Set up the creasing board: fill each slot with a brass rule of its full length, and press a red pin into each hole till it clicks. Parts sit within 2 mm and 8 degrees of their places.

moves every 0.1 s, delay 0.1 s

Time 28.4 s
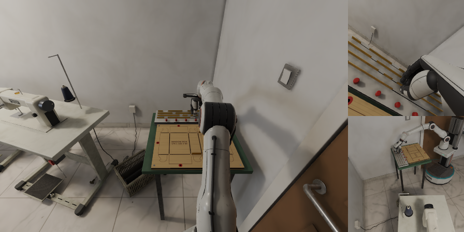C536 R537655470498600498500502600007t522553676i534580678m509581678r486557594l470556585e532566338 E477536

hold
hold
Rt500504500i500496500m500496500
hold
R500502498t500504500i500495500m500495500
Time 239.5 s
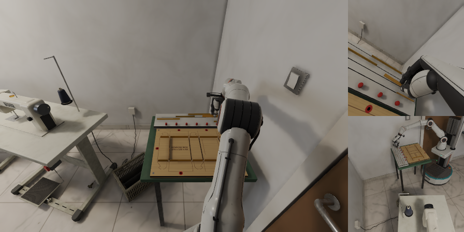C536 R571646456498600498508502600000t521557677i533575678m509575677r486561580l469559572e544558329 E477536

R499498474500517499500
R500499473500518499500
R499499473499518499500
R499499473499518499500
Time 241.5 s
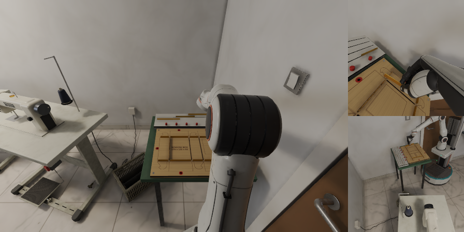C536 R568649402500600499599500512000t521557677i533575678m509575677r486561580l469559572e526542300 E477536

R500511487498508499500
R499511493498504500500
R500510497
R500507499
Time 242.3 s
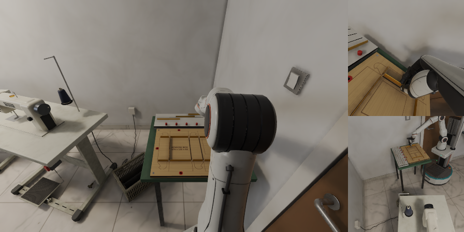C536 R568656398500600497600500502000t521557677i533575678m509575677r486561580l469559572e526542303 E477536

hold
R500501498
R500503498501500500500
R501504498
R501504498t501518493m500493497
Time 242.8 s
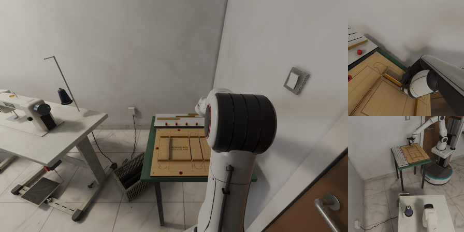C536 R568657397500600498600500502000t521557677i533575678m509575677r486561580l469559572e526542303 E477536

R500503499
hold
R499500500
R499501500
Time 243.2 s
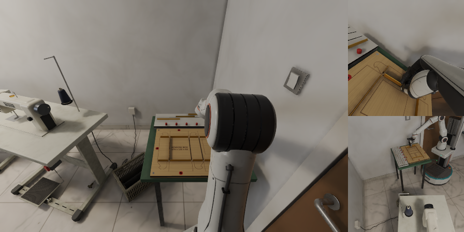C536 R568659397500600498600500502000t521557676i533575678m509575678r486561580l469559572e526543303 E477536

R499501500
R499501500501500500500
R500501500502500500500
R501502499502500500500
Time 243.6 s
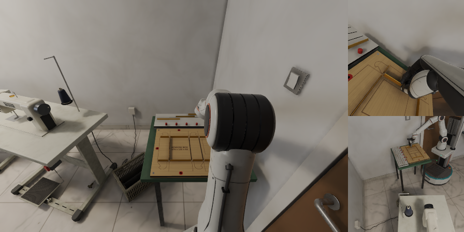C536 R567659398500600499600500502000t521557676i533574678m509575678r486561580l469559572e526543303 E477536

R501504498502500500500
R500499499500500500500
R500499499500500500500
hold
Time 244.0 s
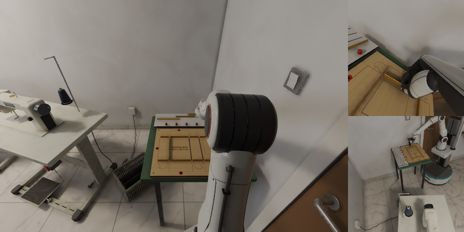C536 R568659398500600500600500502000t521557676i533574678m509576678r486561580l469559572e526542302 E477536

hold
hold
hold
R500497499501501500500
R500495499
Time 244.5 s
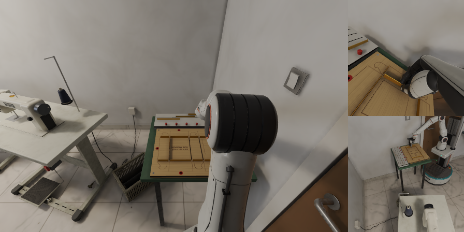C536 R568659398500600501600500501000t521557676i533574678m509576678r486561580l469559572e526542302 E477536

R500491499499500500500
R500490499497500501500
R499493499
hold
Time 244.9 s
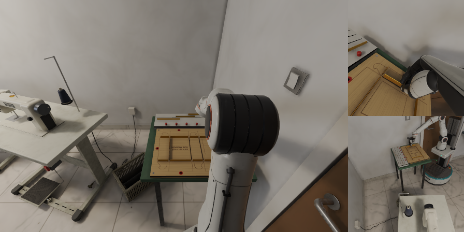C536 R568656397500600499600500501000t521557676i533574678m509576678r486561580l469559572e526542301 E477536

hold
R500499500
hold
R500502500500501499500t503518494m499492496
R500504500499502498500
R499505500499503497500
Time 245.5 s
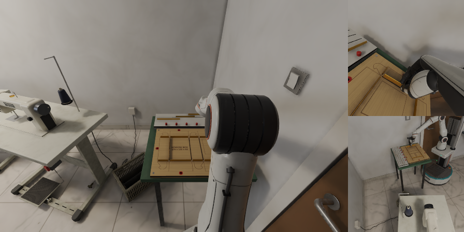C536 R568657397501600499600499500000t521557676i533574678m509576678r486561580l469559572e525542303 E477536

R499504500
R500504499500501499500
R501502499
R501501500
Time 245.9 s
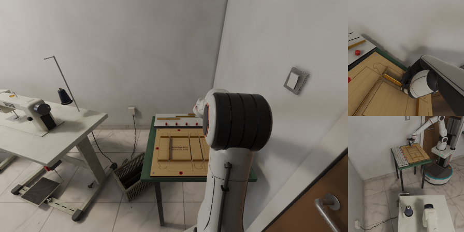C536 R568659397503600498600497497000t521557676i533575678m509576678r486561580l469559572e525543305 E477536

R502500500
R502500500
R501500500
R500501500501500500500
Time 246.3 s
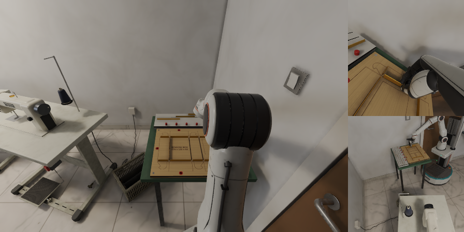C536 R568659398503600498600497497000t521557676i533574677m509576678r486561580l469559572e525543305 E477536

R499502499502500500500
R499503498502500500500
R500504498502500500500
R500504499
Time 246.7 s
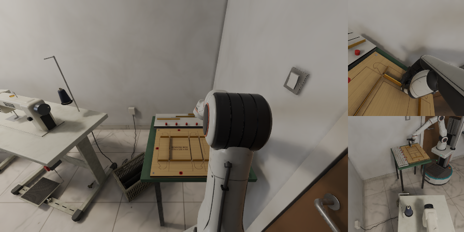C536 R568660398503600500600497497000t521557676i533574678m509576678r486561580l469559572e525543305 E477536

R500504499
R500502499
R500499499
hold
hold
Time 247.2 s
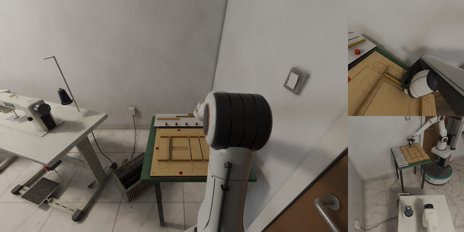C536 R568661398503600501600497497000t521557676i533575678m509576678r486561580l469559572e525543305 E477536

hold
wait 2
Rt501509498i499496499m499495498
Rt501500500i500499500m500499500
Rt500499500i500501500m500501500
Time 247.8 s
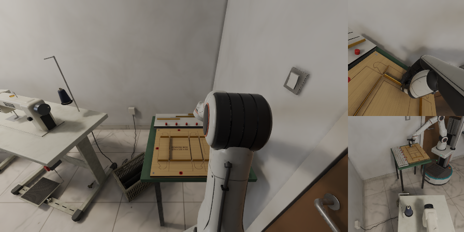C536 R568661398503600501600497497000t521557677i533575678m509576678r486561580l469559572e525543305 E477536

R500500499t500499499i500501499m500502499
Rt500498499i500502499m500502499
Rt500497500i500503500m500503500
hold
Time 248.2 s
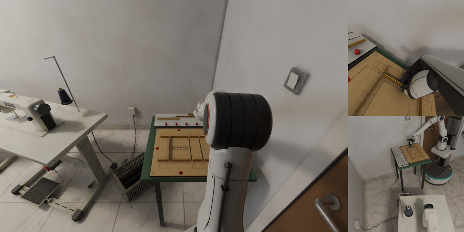C536 R568661398503600501600497497002t521554676i533577677m509578678r486561580l469559572e525543305 E477536

Rt500498500
R500497499t500498500
R500493499t500498500
R500486499r500497504l501498505
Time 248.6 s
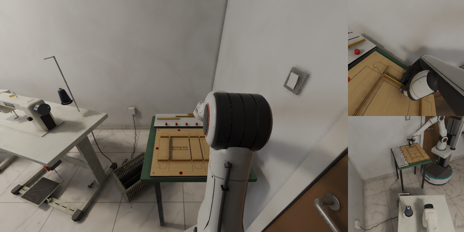C536 R568661397503600501600497497006t521552676i533579678m509580678r486561580l469559572e525543304 E477536

R500479499t501500500i500501500r500498504l500498504
R499478502500499500500r500497509l501498508
R498483505500497500500l500499505
R496490512500493500500r500500505
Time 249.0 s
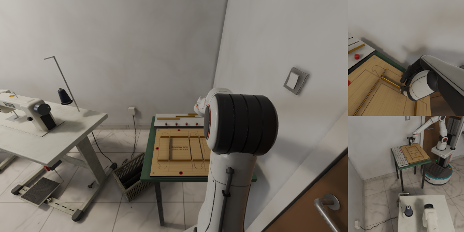C536 R568653398503600501600497498007t521552676i533580678m509580678r486559585l469557577e525542301 E477536

R494496519500489500500r500500503l500500502
R493499525500485500500r500500503l501500502
R492499530500482500500l501500502
R491499532500481501500r500499502l501500502
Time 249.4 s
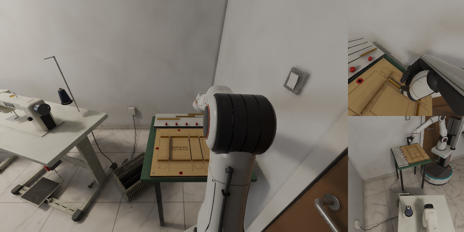C536 R565651408503600501598497517007t521552676i533580678m509580678r486558592l469556582e525543303 E477536

R490499532500481501500r500499502
R491499531501481500500l500499502
R491499531501481500500
R491498531501481501500
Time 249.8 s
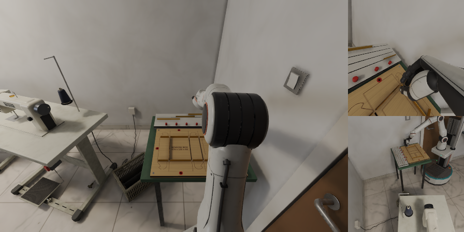C536 R561651422502600500589498545007t521552676i533580678m509580678r486557594l470555584e525545308 E477536

R491498532501481501500
R491499532501481501500
R491499531501482501500
R492498531501482501500
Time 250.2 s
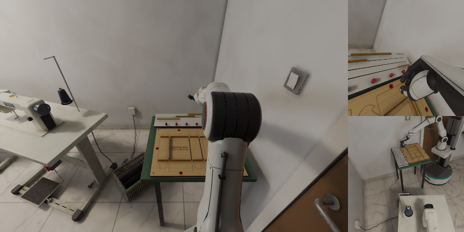C536 R557651434501600499575500566007t521552676i533580678m509580678r486557594l469555585e526547313 E477536

R491498532501481501500
R491499531501481501500
R491498532501481501500
R491498532501481501500
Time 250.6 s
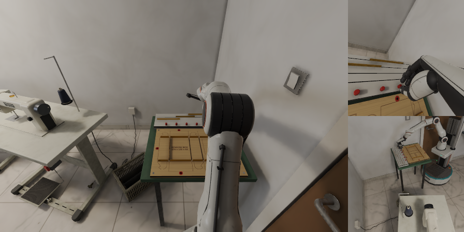C536 R552651450500600498550502586007t521552676i533580678m509580678r486557594l469555585e529553323 E477536

R491498531501482501500
R492499531502482501500
R491499532502481501500
R491499531501482502500
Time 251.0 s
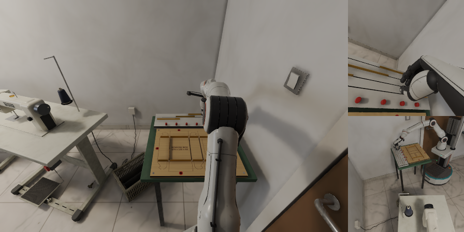C536 R549651462500600498528502596007t521552676i533580678m509580678r486557594l469555585e531559331 E477536

R492498528501484502500
R494500522501487501500
R496504514501491501500
R498509507501495501500
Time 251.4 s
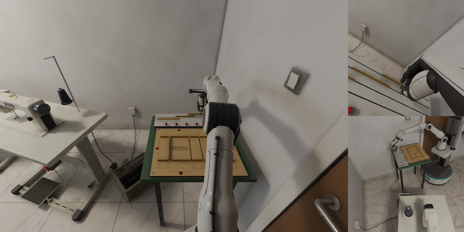C536 R549648472500600497504503600007t521552676i533580678m509580678r486557594l469555585e536567339 E477536

R499512502
R499513500
R499512499
R500510499
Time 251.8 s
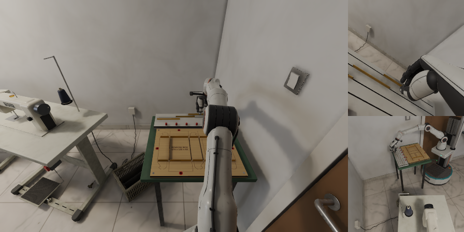C536 R548653474499600497500503600007t521552676i533580678m509580678r486557594l469555585e537570342 E477536

R500506499
Ri501501500m500501500
hold
Rt500501501i501502501
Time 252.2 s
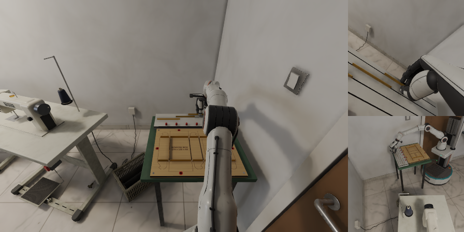C536 R544659477499600498499502600007t522552676i534580677m509580678r486557594l469555585e534575344 E477536

Rt500501500
Rt500508498i499497500m500496499r500501497l501501498
R500503499t501515495i498493498m499492497r500500496l501501496
Rt501517494i498492497m499491496r500500496
Rr500500496l501501496
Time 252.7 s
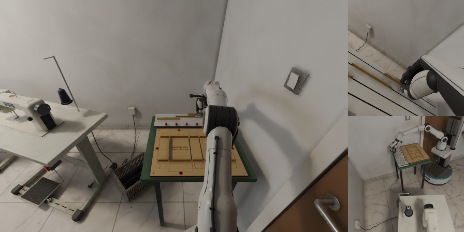C536 R544659477499600498499502600000t522557675i533577677m509576676r486557591l470556582e534575344 E477536

Rr500500496l501501496
Rm500494498r500500496
Rr499501496l500501497
Rr499501496l500501497
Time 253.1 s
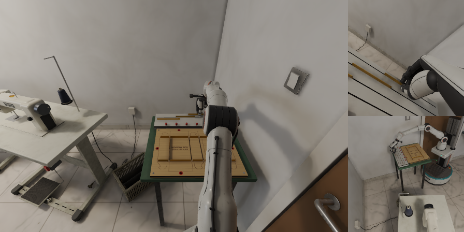C536 R544659477499600498499502600000t522558675i533576677m509576676r487557586l470557577e534575344 E477536

R500501498
R500500498r500501497l500501497
R500497498
R500493498
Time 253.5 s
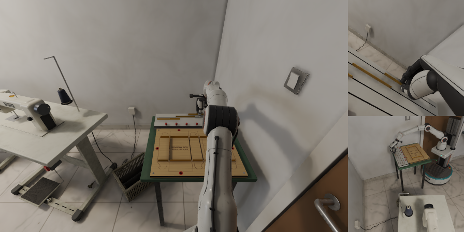C536 R544659477499600498499502600000t522558675i533576677m509576677r486558581l469559573e534574344 E477536

R500485499r499502498l500501499
R499478499
R499477497500501500500
R499482493500503500500
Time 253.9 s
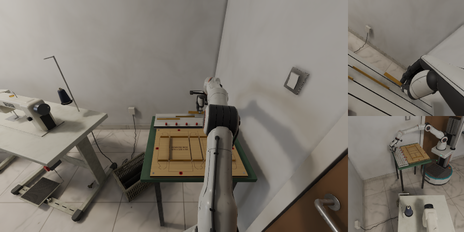C536 R549649474499600498500502600000t522558675i533577677m509576677r485560580l469560573e537570341 E477536

R498489486500507500500
R497495478500512500500
R496497472500515499500
R496498469500516499500
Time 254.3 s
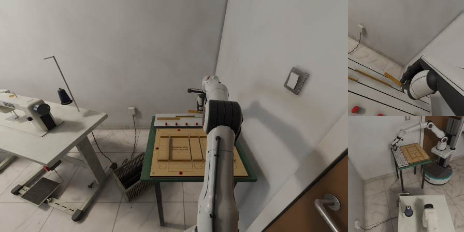C536 R548646466499600498517502599000t522558675i533577677m509576677r485560580l469560572e533559332 E477536

R496499467499518499500
R496500466499519499500
R496499467499518499500
R496499467498518499500m499493496r500501499
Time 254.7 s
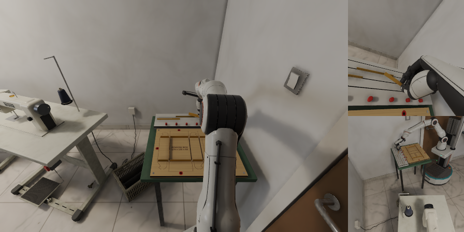C536 R542649454499600499542501591000t522558675i533577677m509576677r485560580l469560572e527553323 E477536

R497499467498518498500
R496500467498518498500
R497500467498518499500
R497500467499518499500
